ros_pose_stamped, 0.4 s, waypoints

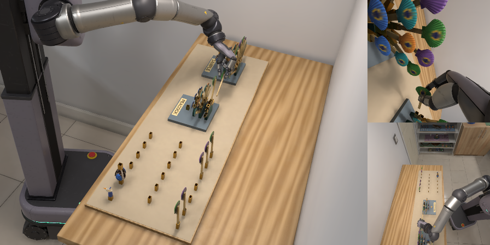R 627 -69 107, -18 -47 -86, 92 -38 2, 1, tips 14 29 104, 15 47 106, 6 38 53, -9 36 46. Base. Camera 447 -1345 1015, 3 74 -67, 100 1 6
pose: {position: {x: 0.6274, y: -0.0692, z: 0.1069}, orientation: {x: 0.803, y: 0.535, z: -0.211, w: 0.153}}
gripper: {position: 0.0009}
thumb: {thumb_x: 0.0140, thumb_y: 0.0292, thumb_z: 0.1044}
index: {index_x: 0.0145, index_y: 0.0473, index_z: 0.1056}
middle: {middle_x: 0.0056, middle_y: 0.0381, middle_z: 0.0527}
ring: {ring_x: -0.0087, ring_y: 0.0365, ring_z: 0.0465}
base: {forward: 0.0000, left: 0.0000, turn_left: 0.000}

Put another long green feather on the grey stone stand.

pose: {position: {x: 0.6254, y: -0.0692, z: 0.1009}, orientation: {x: 0.803, y: 0.536, z: -0.211, w: 0.152}}
gripper: {position: 0.0000}
thumb: {thumb_x: 0.0156, thumb_y: 0.0403, thumb_z: 0.1010}
index: {index_x: 0.0158, index_y: 0.0360, index_z: 0.1014}
middle: {middle_x: 0.0056, middle_y: 0.0381, middle_z: 0.0526}
ring: {ring_x: -0.0086, ring_y: 0.0355, ring_z: 0.0473}
base: {forward: 0.0007, left: 0.0000, turn_left: 0.001}
